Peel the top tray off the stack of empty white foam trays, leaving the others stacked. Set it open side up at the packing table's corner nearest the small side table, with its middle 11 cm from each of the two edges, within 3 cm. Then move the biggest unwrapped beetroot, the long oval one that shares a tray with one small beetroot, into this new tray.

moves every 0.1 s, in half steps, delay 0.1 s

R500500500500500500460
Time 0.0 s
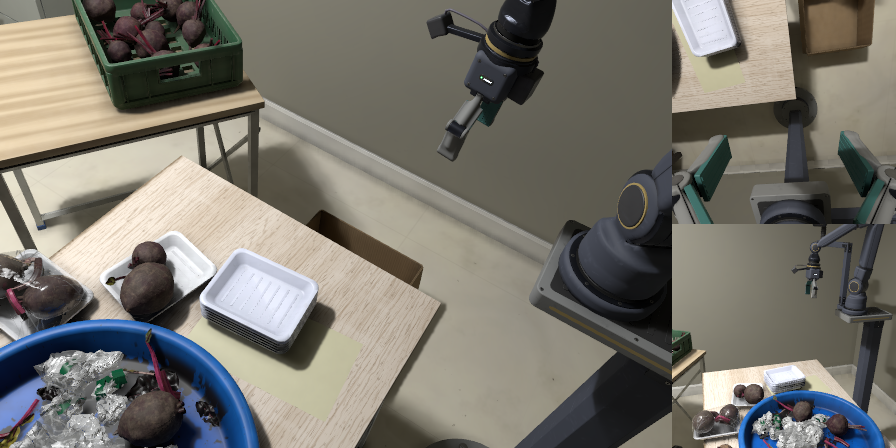C549 R558619394492600499561506579096e603528342

R498504498498496500460
R493510495496492499460
R486518488491484497500e505494544
R481530481488476498500e504492564
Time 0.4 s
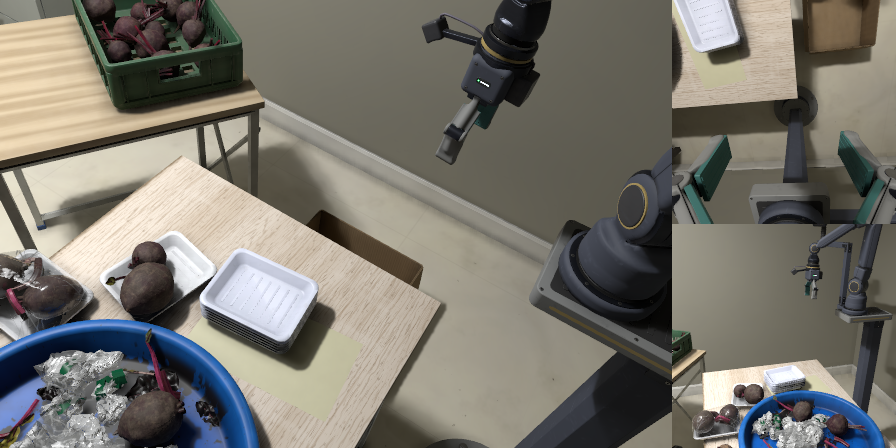C549 R557621393493600495556508582092e603527347

R476538477486470500460
R474540476486468502460
R472542474486468504460
R470542474489466506460
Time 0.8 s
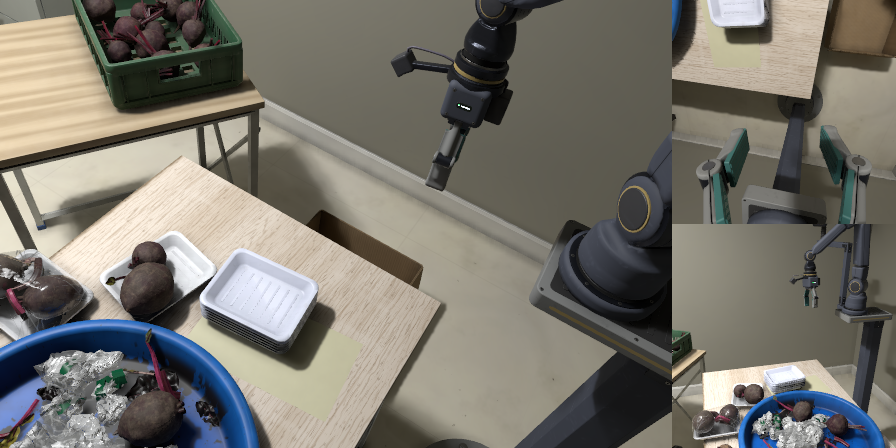C549 R551630388495598483535518592058e601527365

R470542474491466507466
R470544474494466511500
R470544474498466512500
R470544474500468514500
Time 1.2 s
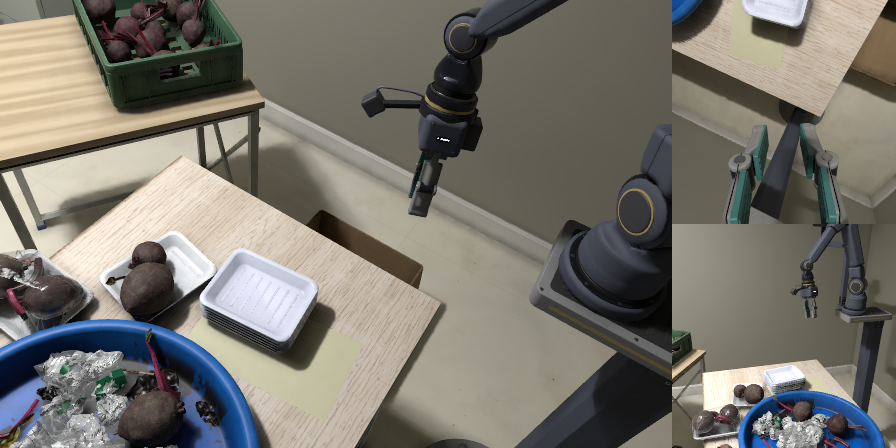C549 R544640382494597477508523597024e596530380

R470544474502468514500
R472542476504468516500
R472542478506468515500
R470542478509470517500
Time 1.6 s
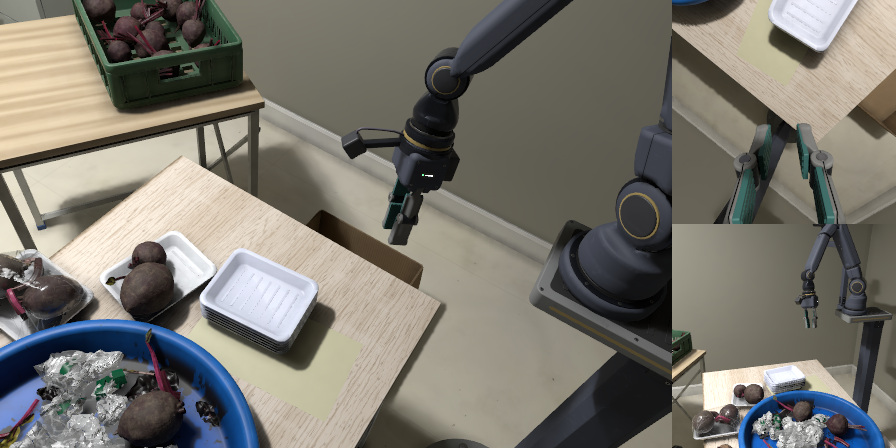C549 R538650376489597478481520596024e589535389

R472540478513470516500
R474538478515470516500
R472536478515472516500
R475536480517472516500
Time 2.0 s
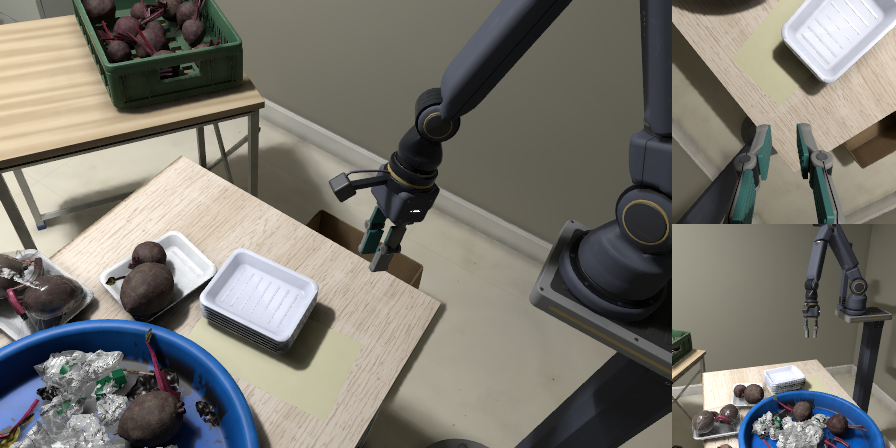C549 R531659371481597484458507590024e578539388

R477536481519472515500
R476534486520474513500
R476534488522474513500
R478534487524474512500e438518410
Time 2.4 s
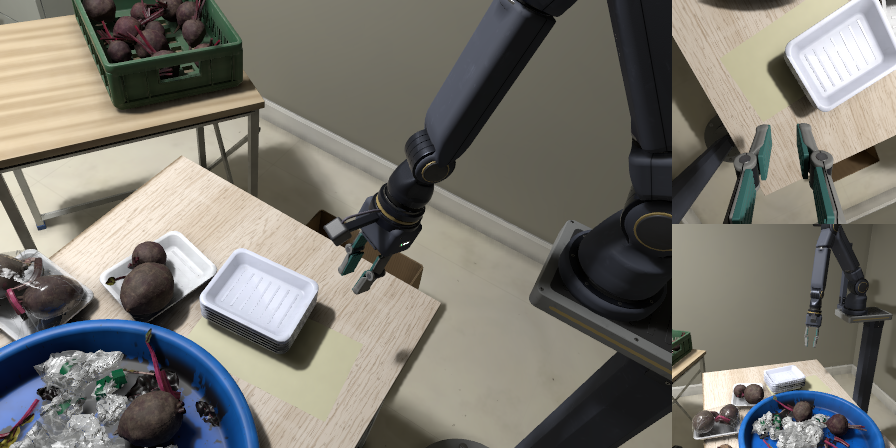C549 R526667368473596493440489579024e564541374

R478534489524476512500e444524410
R478534491526476510500
R479532493526476510500
R479532497526476510500
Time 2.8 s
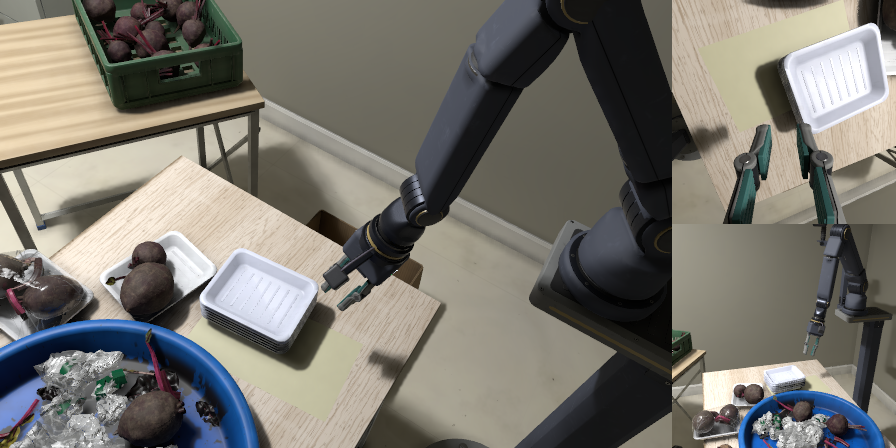C549 R521675366465594505428470563024e552548355

R480532501528478510500
R481530505528478508500
R485526506525480506500
R490520504519486505500
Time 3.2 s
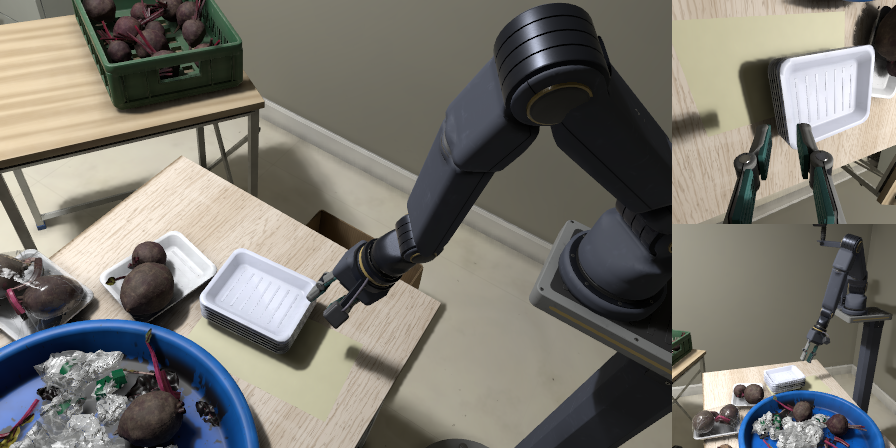C549 R517681367458589517422455542024e545559338

R494512503512492502500e492522475
Re496506499
hold
hold
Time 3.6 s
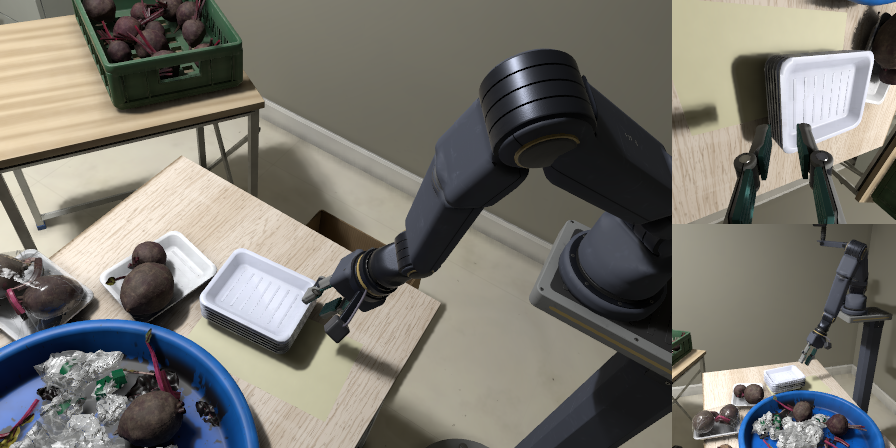C549 R516683367456588521421452537024e544561335

R496510499
R488520498
R482532503
R479540505
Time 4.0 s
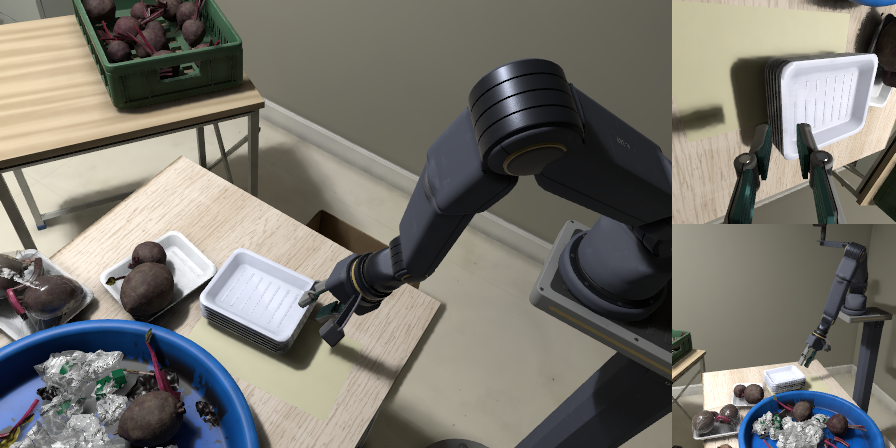C549 R514687367456588521421452537024e542566335

R483534507
R490520504
R494510501
hold
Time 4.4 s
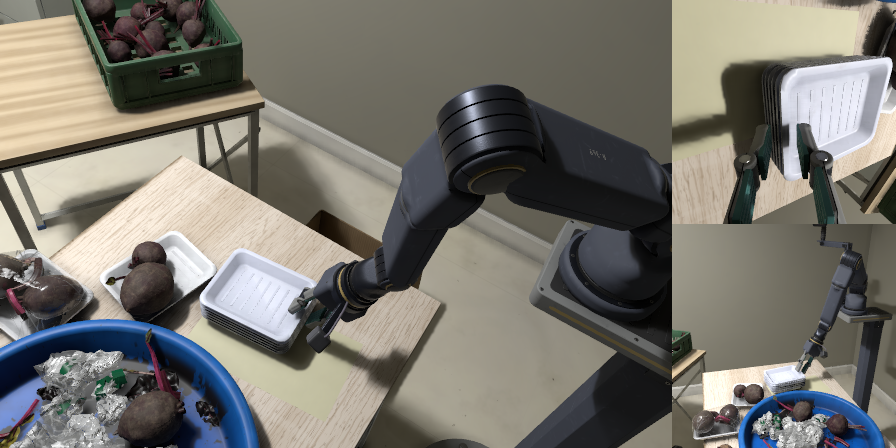C549 R511692368456588521421452537024e538571336

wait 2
R500500502500500500484
hold
R500500500
hold
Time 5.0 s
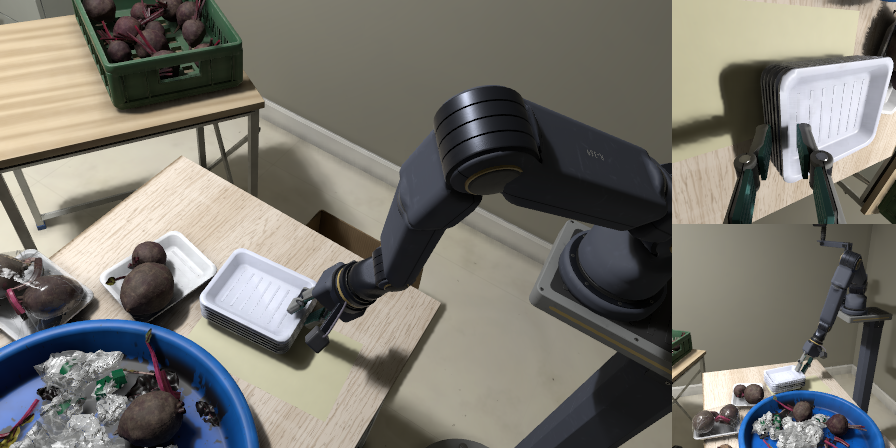C549 R511692368456588520421452537024e538571336

hold
hold
hold
hold
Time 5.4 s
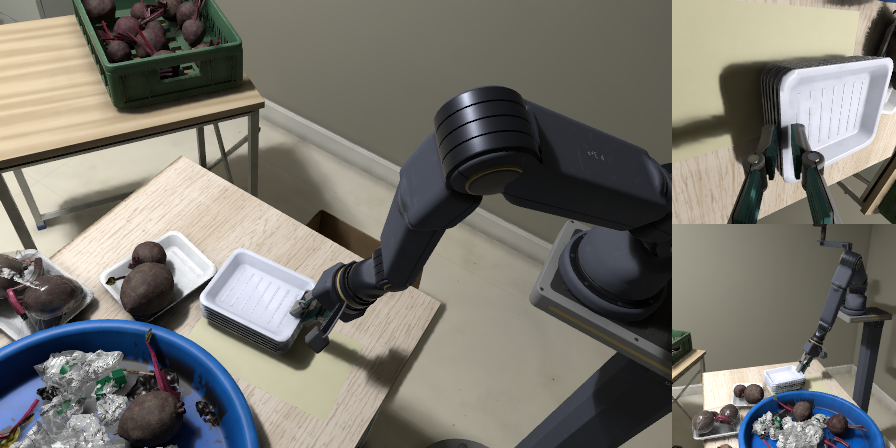C549 R511692368456588521421452537008e538571336

R500496500500500500497
R500488500
R500478500
R500466500
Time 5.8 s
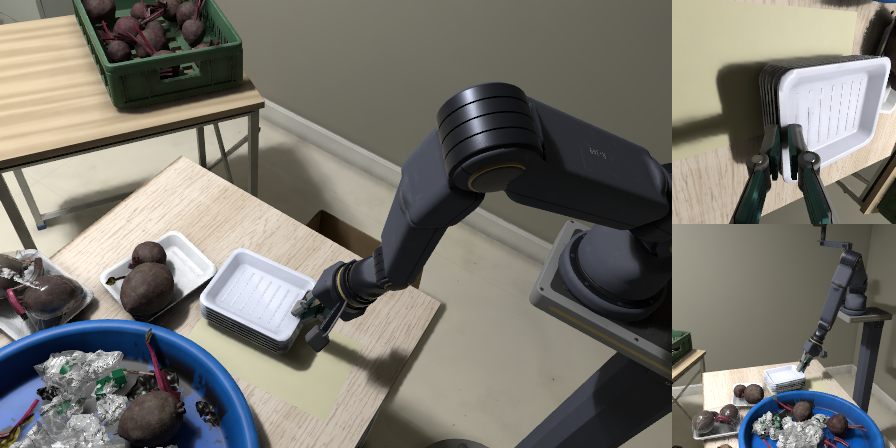C549 R511691368456588521421452537007e540568336

R500464500
R500472500
R500484500
R500494500
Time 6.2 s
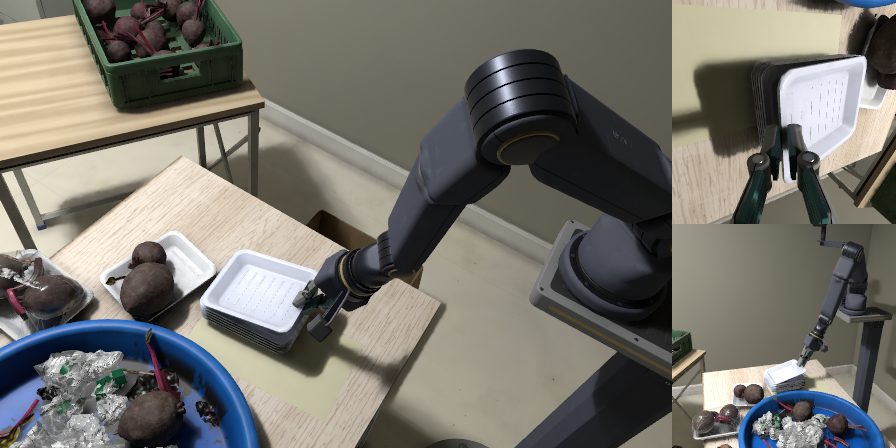C549 R511684368456588520421452537006e543562337

hold
R500500500
hold
R500504500
R500514500
R500526500
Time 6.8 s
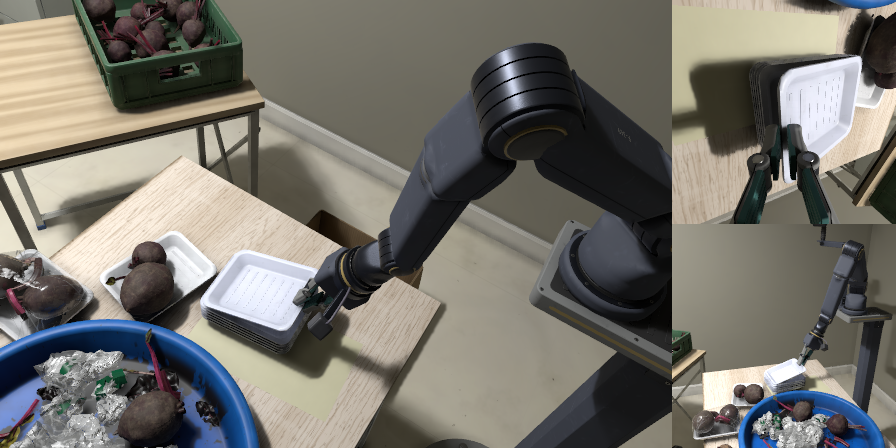C549 R511684368456587521421452537006e542563337

R500536500
R502536500e480536491
R502526500
R500516500
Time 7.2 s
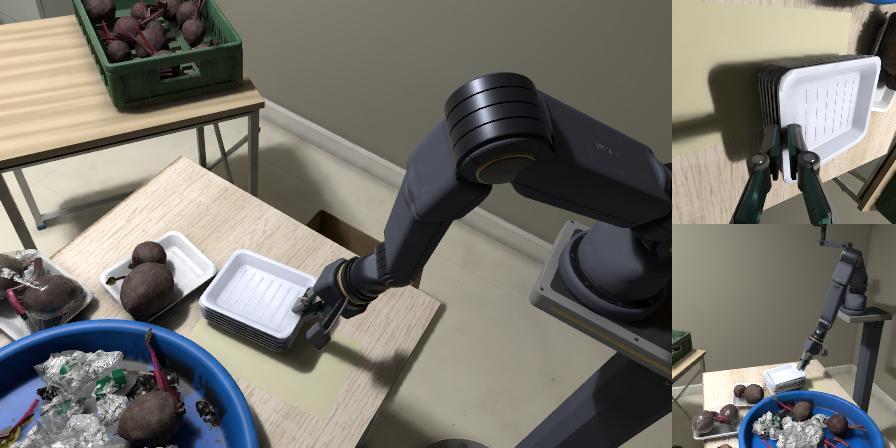C549 R511691368456587521421451537007e539570335

hold
hold
hold
R500500500500500500517
hold
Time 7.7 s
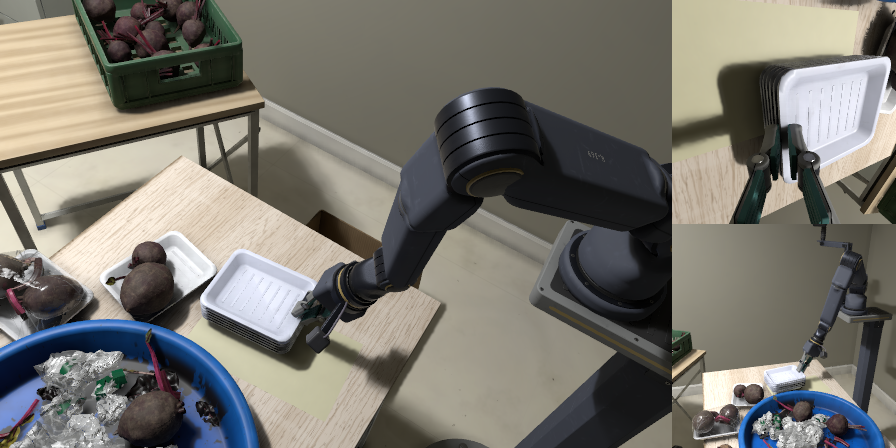C549 R511692368456587521421451537007e538571335

hold
hold
hold
hold
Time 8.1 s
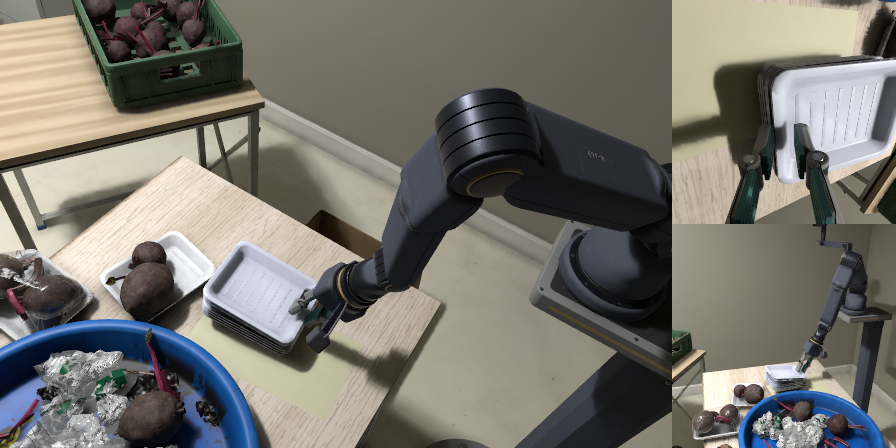C549 R511692368456587521421451537024e538571335

hold
hold
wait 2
R498500500500500500484
R498502500
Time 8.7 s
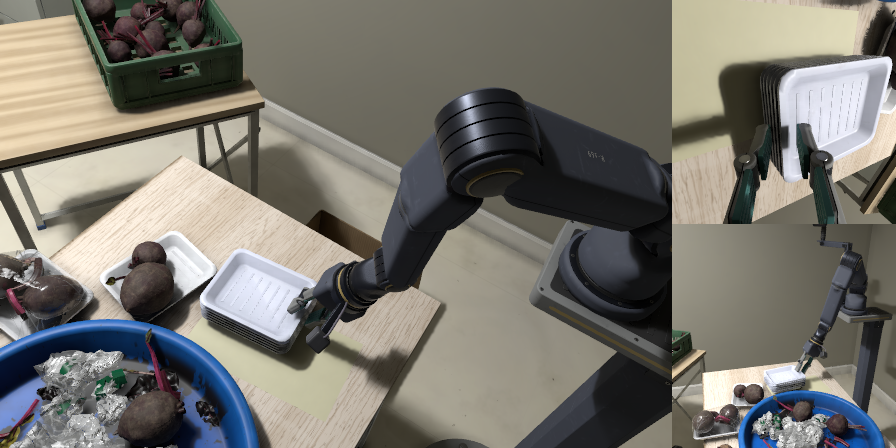C549 R511692368456587521421451537024e538571335

hold
hold
hold
hold
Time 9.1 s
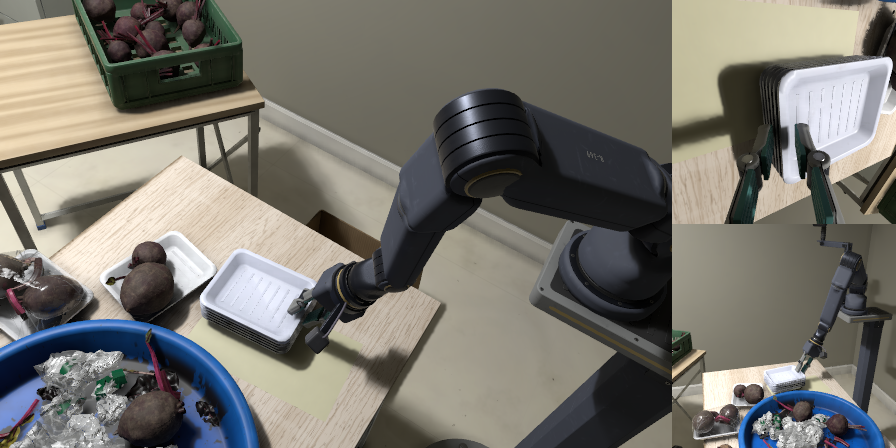C549 R511693368456587521421451537013e538571336

hold
R500500500500500500497
hold
hold
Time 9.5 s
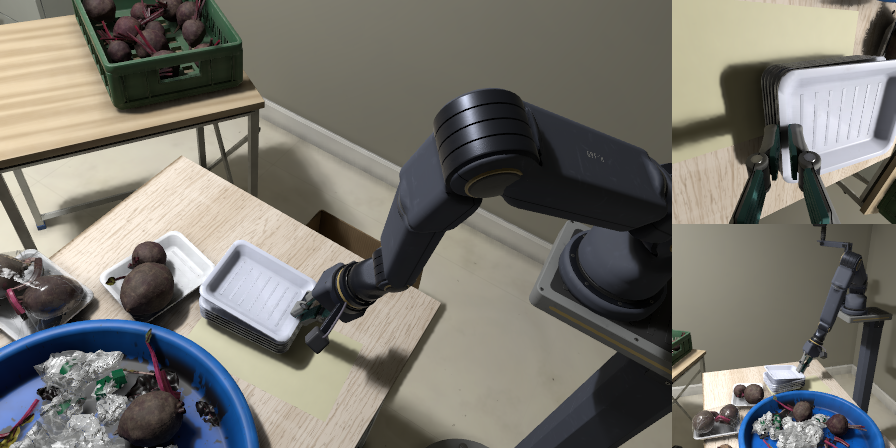C549 R511693368456587521421451537008e538571336

R500492500
R500482500
R500472500
R500464500
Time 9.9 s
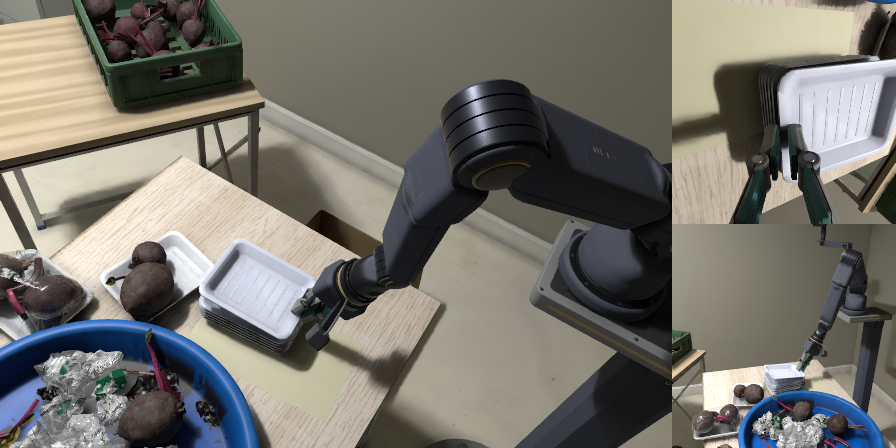C549 R511689368456587521421451537007e540568336

R500468500
R500478500
R500488500
hold
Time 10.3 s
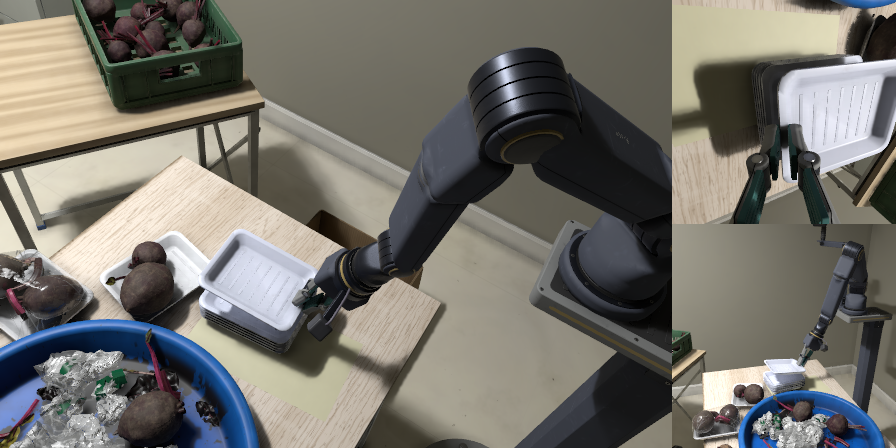C549 R511684368456587521421451537007e543562337

hold
hold
R494500511
R485498523500500498500
R472498541497498496500
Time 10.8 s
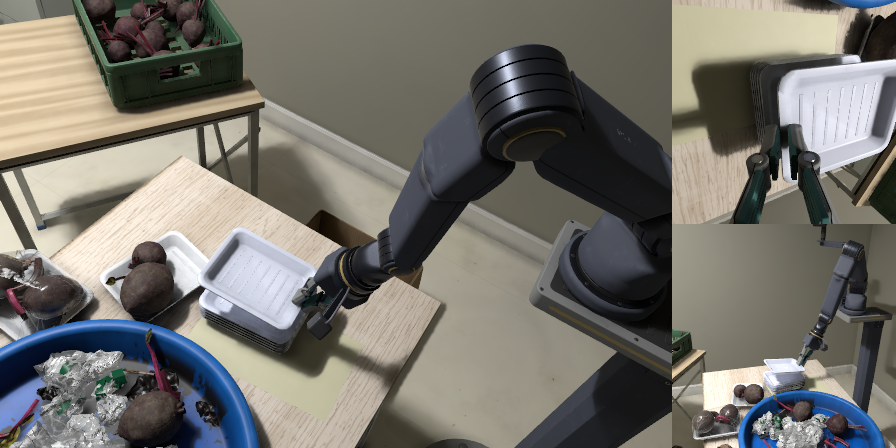C549 R510683370456587521421452537007e543562340

R459496559497498496500
R449498577497496496500
R444498586497496494500
R443502588497496494500
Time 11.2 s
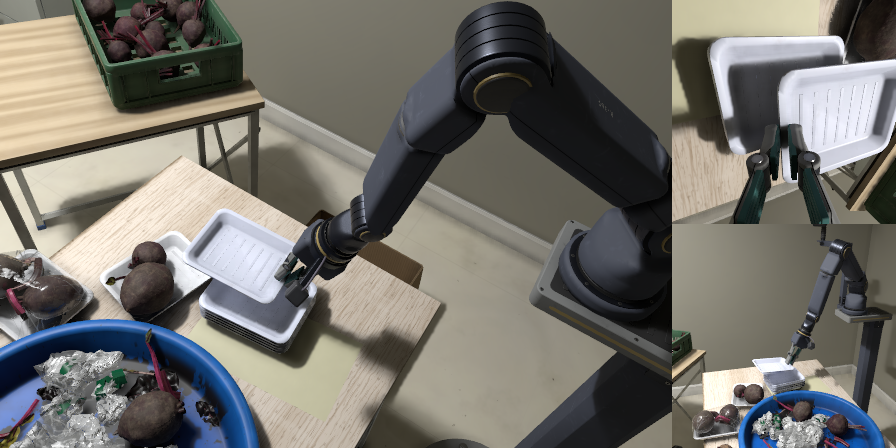C549 R500683384459589518418455536007e540562360

R441506588497496494500
R441510590499496496500
R443514590499496496500
R442522586497496494500
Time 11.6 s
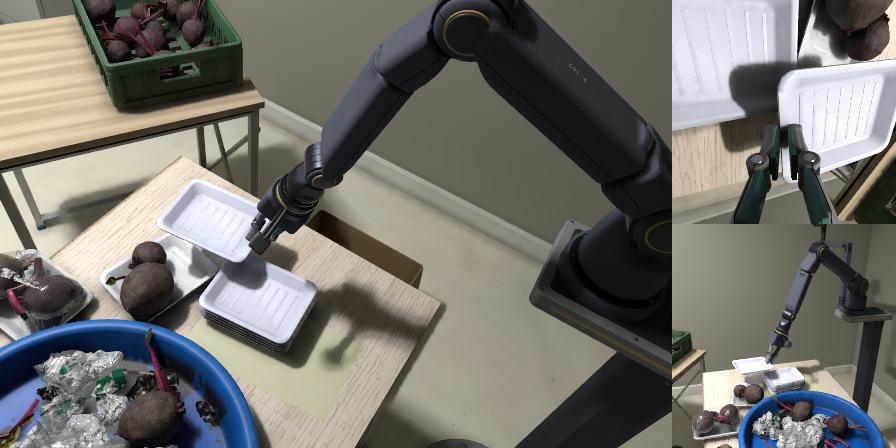C549 R487685404462591516415459534007e541569383

R444528586497496496500e516572605
R451540576498496498500e511584585
R459552563498496498500
R473554537
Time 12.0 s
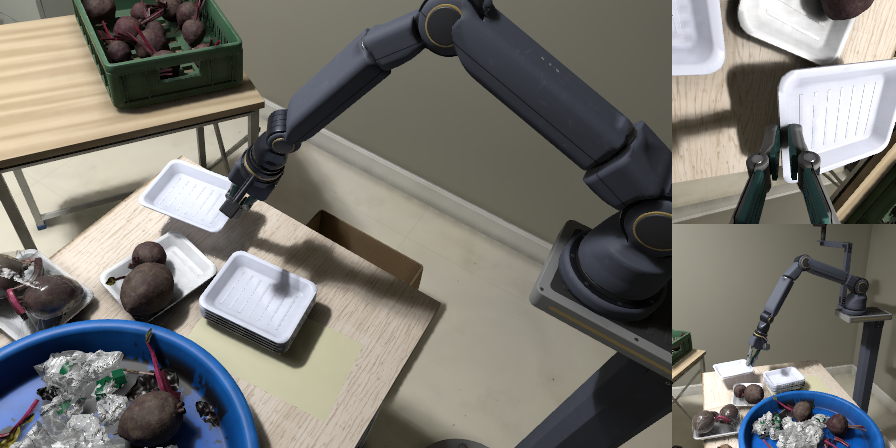C549 R475692422465593513413463532007e543587402

R488548516
R496536501
R499524496
hold
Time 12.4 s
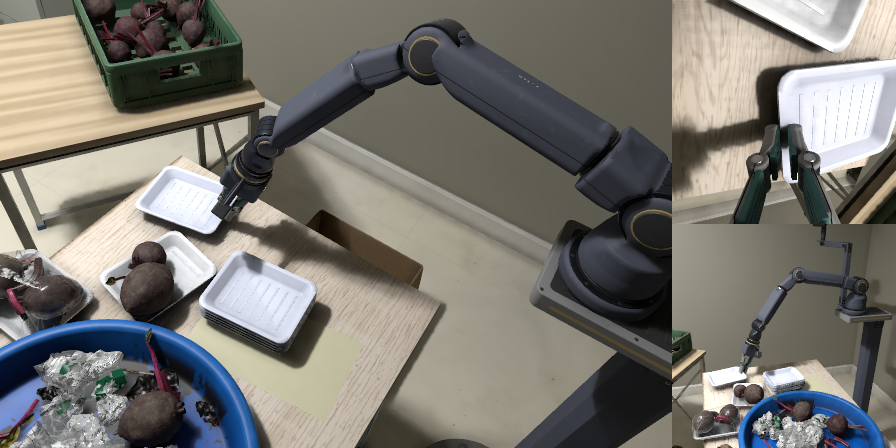C549 R473701425465593512413463532007e542595404

R500504498
hold
hold
R500502500500500498511
hold
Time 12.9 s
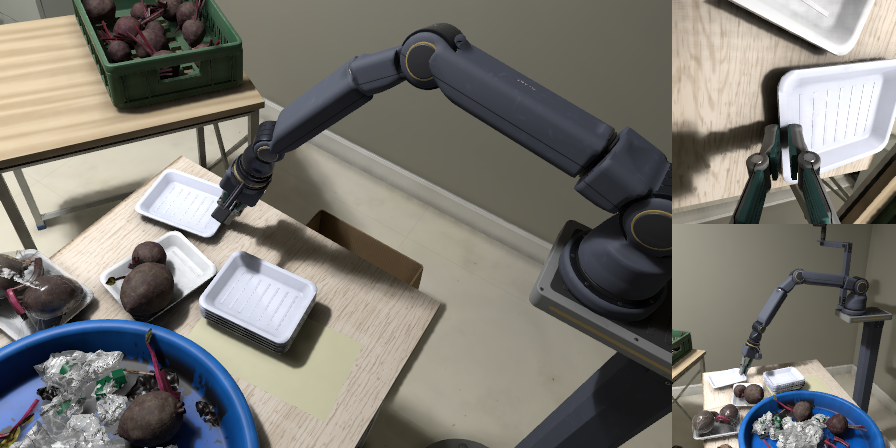C549 R473702425465593512413463532007e542596403

hold
hold
hold
hold
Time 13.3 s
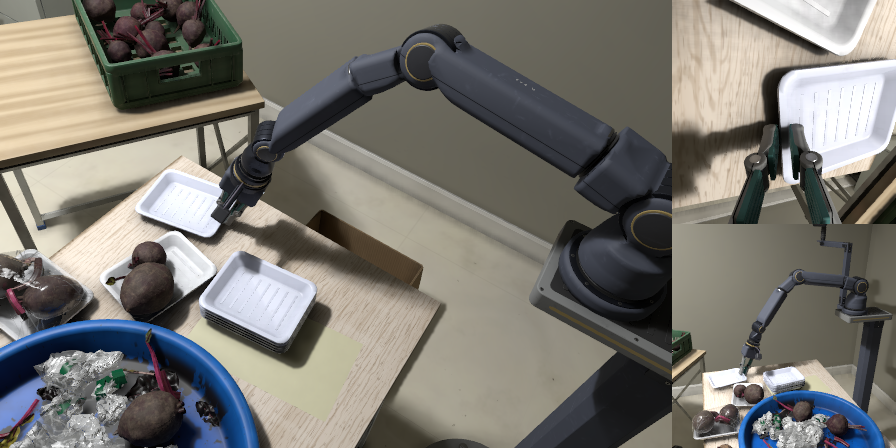C549 R473702425466593512412464532017e542596403

hold
hold
R504488497500500500540
R506474497500500500540
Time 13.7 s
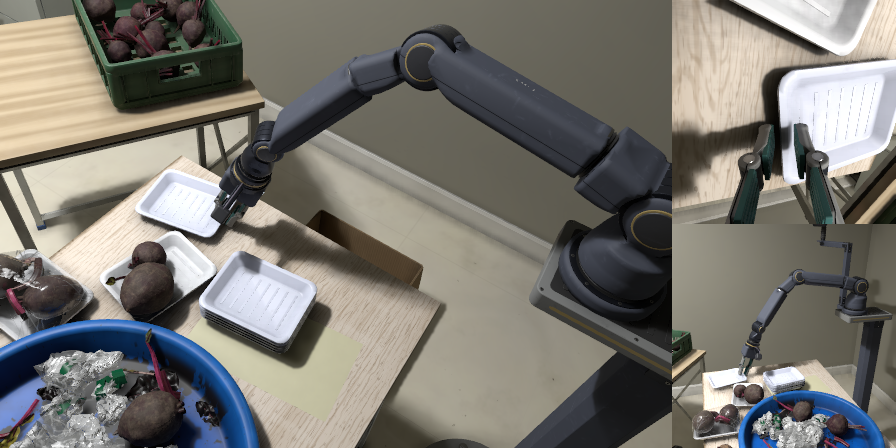C549 R473701425466593512412464532019e542595403

R507452491494498501540
R505436479486496502540
R491430457476494504540
R476434435468490505540
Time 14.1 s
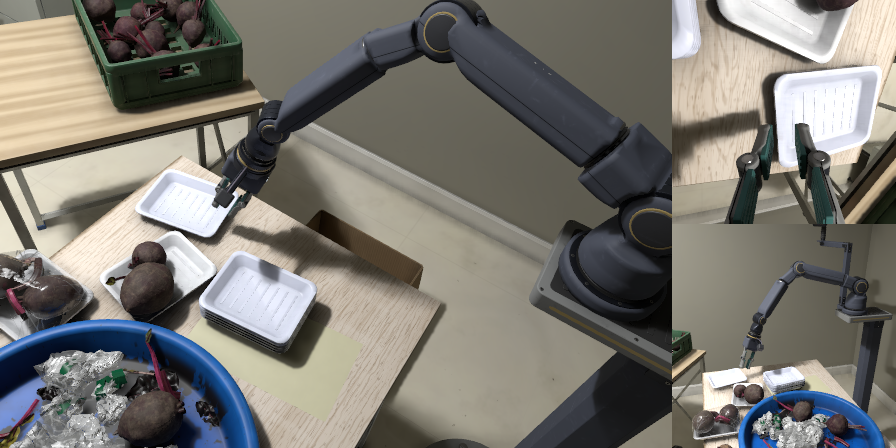C549 R473689420464593502412465533027e548586407

R461446421464488506540
R452462412462488506540e507536521
R447476409462490506540e494552511
R448486413464490506540e484562498
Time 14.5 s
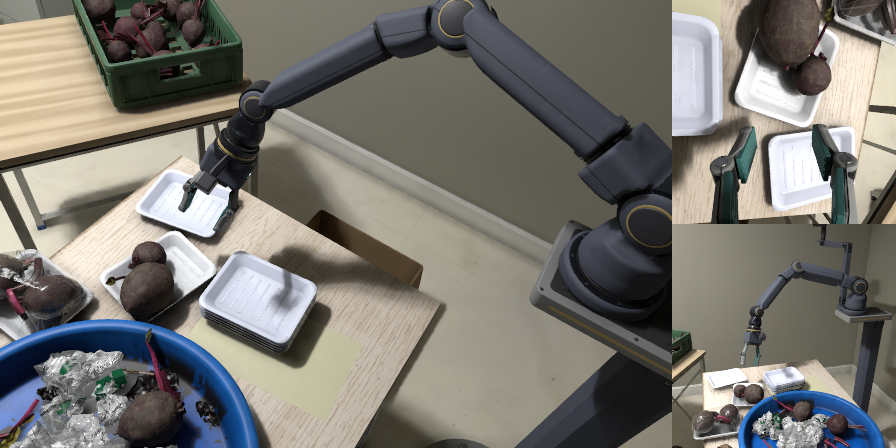C549 R464679401461589474411471534062e550591411

R451504421466490505534
R460518435470492505500
R471524458480494503500
R484522478488496502500
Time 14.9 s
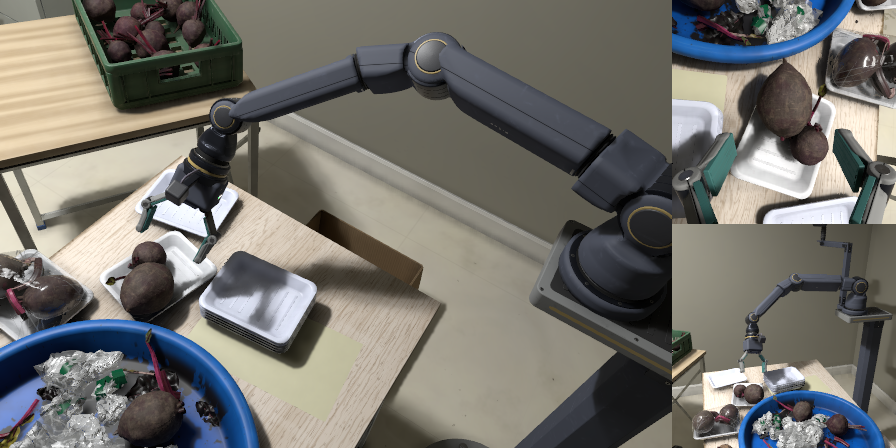C549 R455682387462580454409476534096e544606408

R495512491
R498504498498500502500
hold
hold
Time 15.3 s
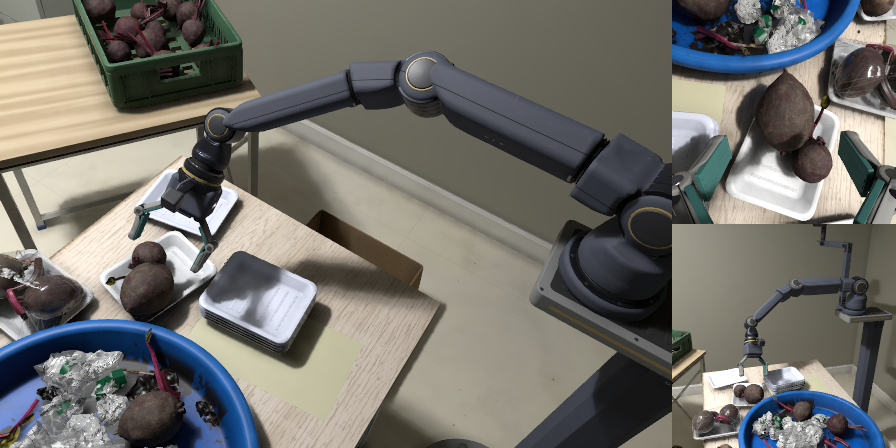C549 R454684386461578452409476534096e544609407

R495508497
R490520489
R482536478
R476548473500502500500
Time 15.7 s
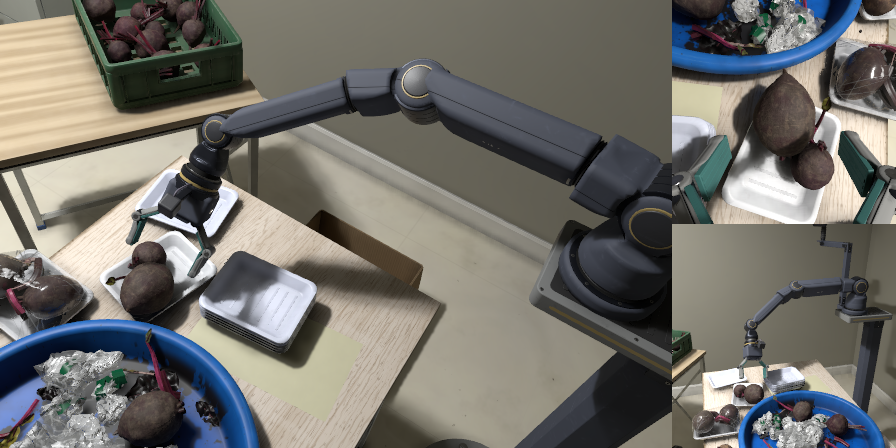C549 R452688383461578452409476534096e542613404

R478546473
R480538477
R485528482
R490520487
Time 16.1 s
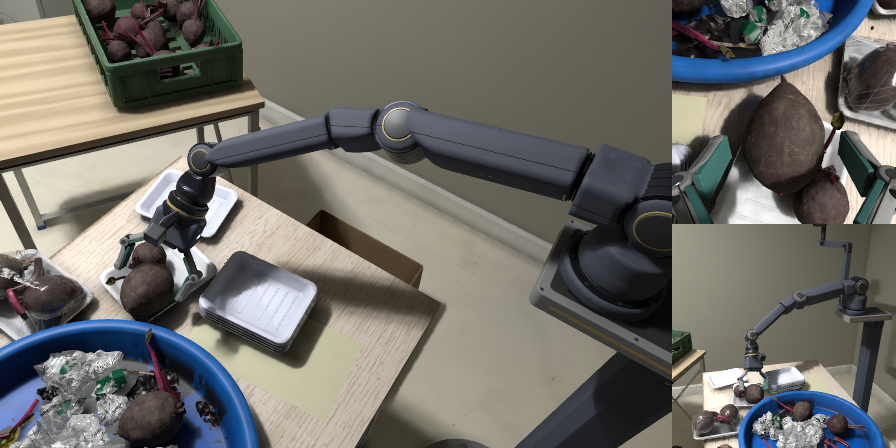C549 R448697378461578452409476534096e537623394

R495512493
R498504498
hold
hold
R500500500500500500476
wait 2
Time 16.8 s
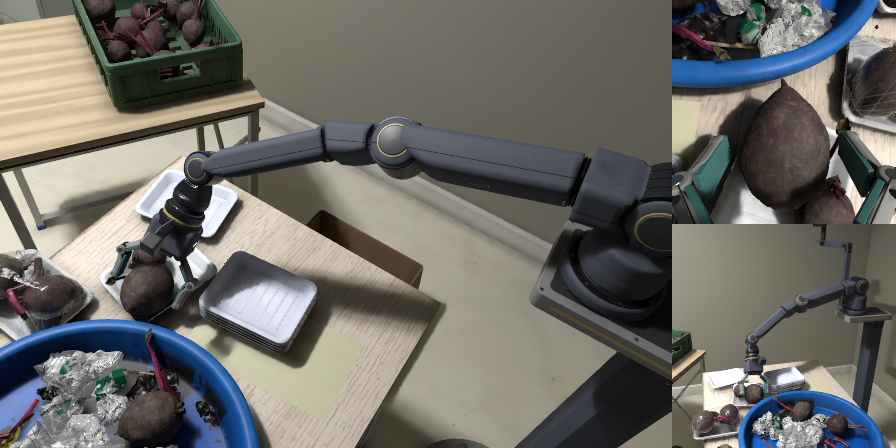C549 R447698378461578452409476535096e537625392

hold
hold
hold
hold
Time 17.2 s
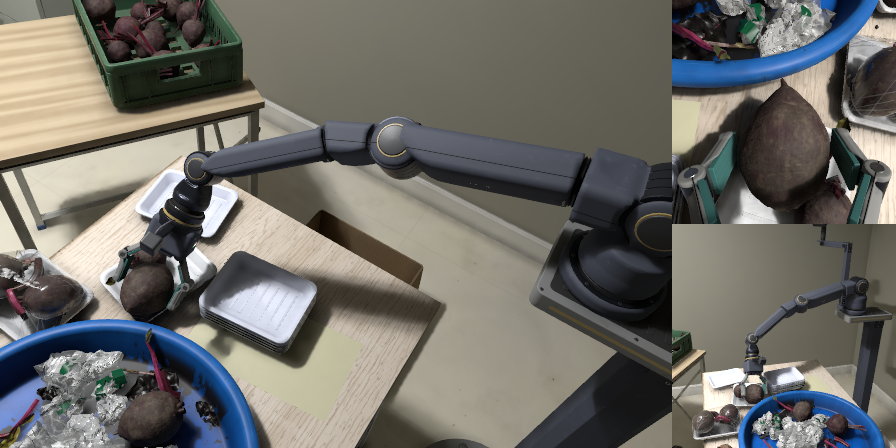C549 R447698377461578452409476534078e537624392

hold
hold
R500500500500500500492
hold
R500494500
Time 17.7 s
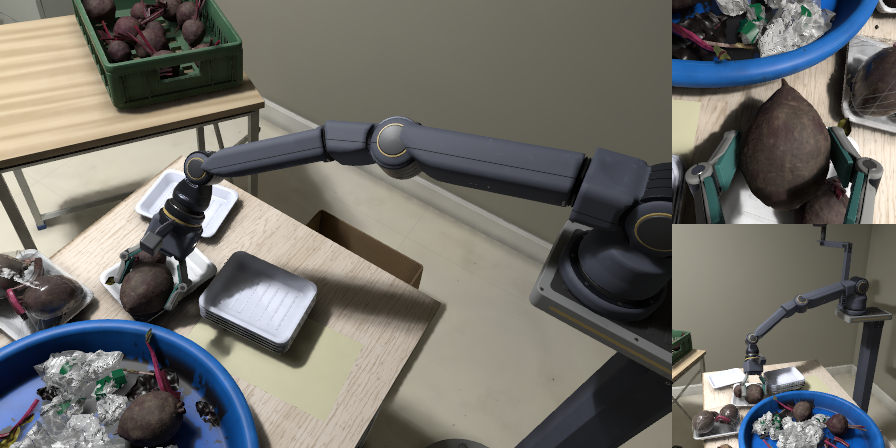C549 R447698377461578452409476535077e537624392

R500484500
R498468500
R498456502
R500450502
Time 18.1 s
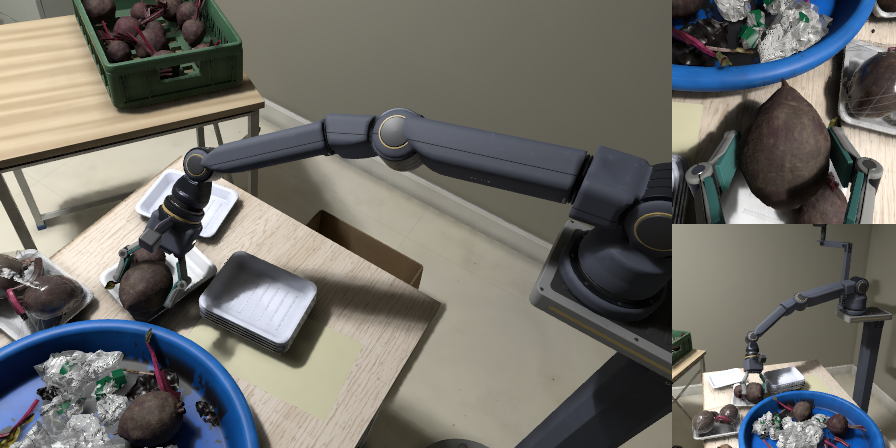C549 R447694377461578452409476534077e537619395

R500452500
R500464500
R500478500
R500490500
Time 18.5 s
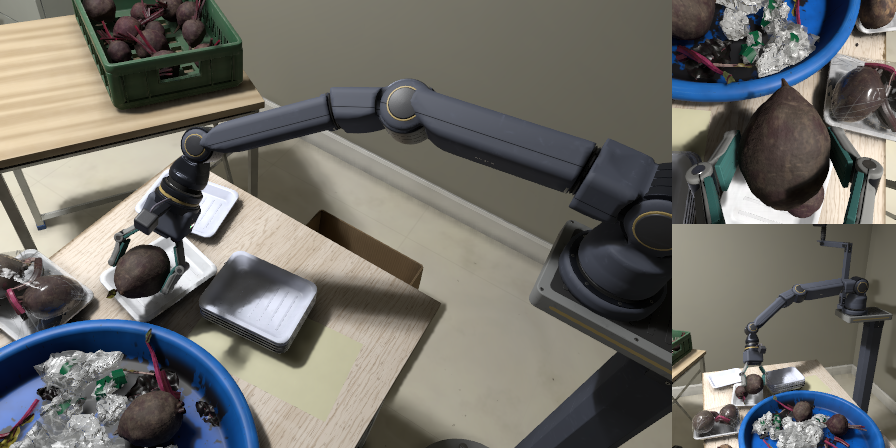C549 R447685377461578452409476535077e538612398

hold
hold
R502496510500506500500
R503492522500512500500
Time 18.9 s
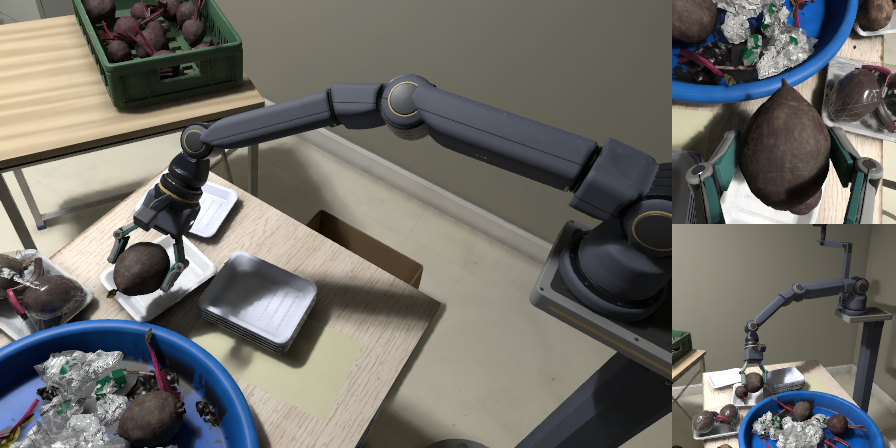C549 R447684378461578452409476535077e538611399

R506488542500522500500
R509486555500530500500e526470540
R509486561500534500500
R509488561500534500500
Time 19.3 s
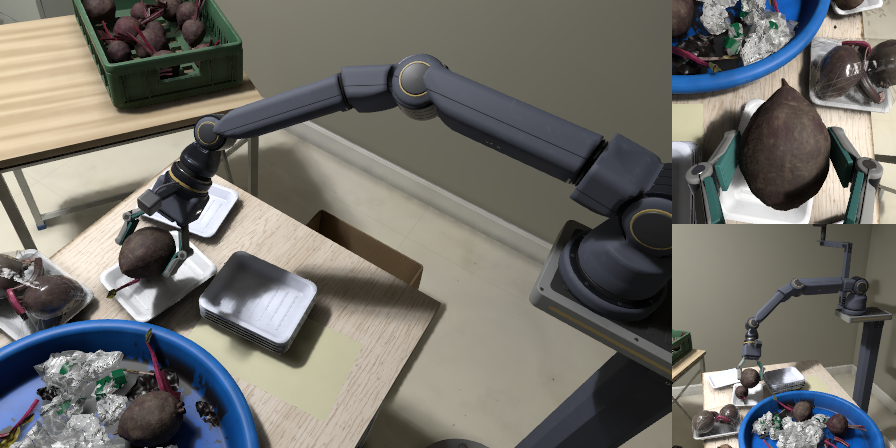C549 R448682387452578460418476551077e543605406

R510488565500536500500
R510490565500536500500
R510492563500536500500
R510496563500536500500
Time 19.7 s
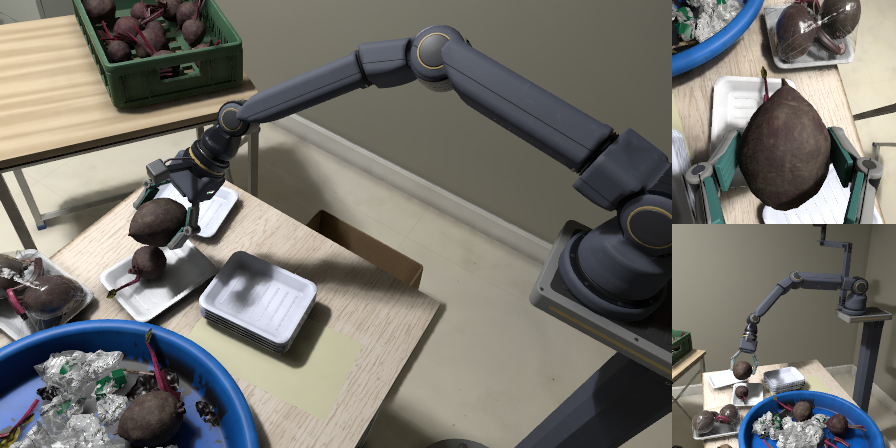C549 R450680401443578475435476572077e547598410

R510500565502534500500
R510502565502534500500
R510506563500536500500
R509512561500536500500
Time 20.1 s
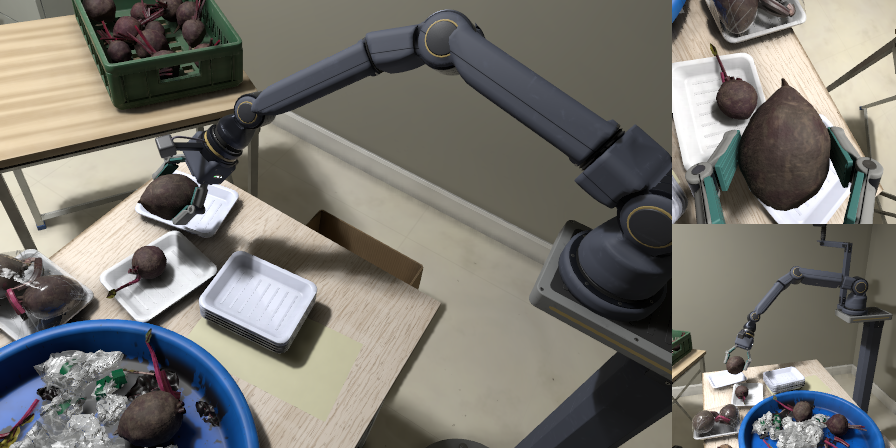C549 R452681416439578491457476587077e548594410

R509520559500536500500
R509526557502534500500
R509540547502530500500
R508550537500526500500
